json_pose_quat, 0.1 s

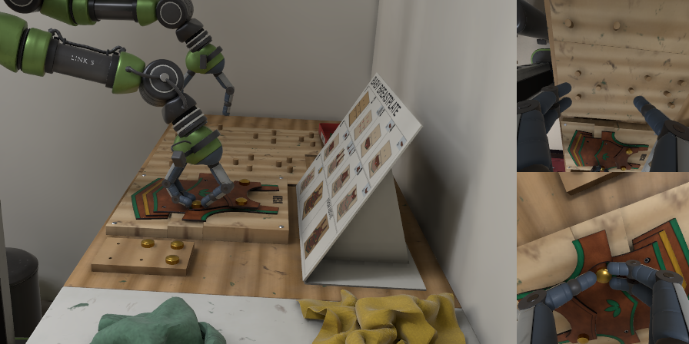R 421 -207 9, 0 0 -100, -95 31 0, 14, tips 0 -17 130, 12 14 131, -12 15 131. L 419 166 104, -1 -1 -100, 100 -8 -1, 89, tips 0 53 145, 12 -52 147, -12 -53 147. Base. Camera 465 -1261 453, 6 94 -33, 100 -5 4
{"right": {"position": [0.421, -0.207, 0.009], "rotation": [0.001, 0.586, -0.810, 0.001], "gripper": 0.014, "thumb": [0.000, -0.017, 0.130], "index": [0.012, 0.014, 0.131], "middle": [-0.012, 0.015, 0.131]}, "left": {"position": [0.419, 0.166, 0.104], "rotation": [0.001, -0.734, -0.679, 0.005], "gripper": 0.089, "thumb": [0.000, 0.053, 0.145], "index": [0.012, -0.052, 0.147], "middle": [-0.012, -0.053, 0.147]}, "base": [0.000, 0.000, 0.000]}

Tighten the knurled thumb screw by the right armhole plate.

{"right": {"position": [0.421, -0.207, 0.008], "rotation": [0.001, 0.440, -0.898, 0.000], "gripper": 0.013, "thumb": [0.000, -0.019, 0.129], "index": [0.012, 0.009, 0.131]}, "left": {"position": [0.419, 0.167, 0.104], "index": [0.012, -0.053, 0.147], "middle": [-0.012, -0.052, 0.147]}}
